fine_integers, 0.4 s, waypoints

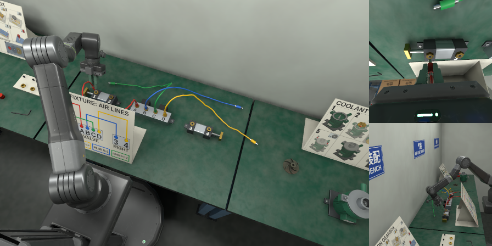R 537 254 96, -54 -4 -84, 8 -100 0, 13. Base. Camera 36 -381 1088, 42 12 -90, 33 -94 3
53745,25417,9583,29913,1244,-8762,1254,0,0,0

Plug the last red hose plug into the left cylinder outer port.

53545,25461,8351,29875,1246,-8907,33,2,3,0
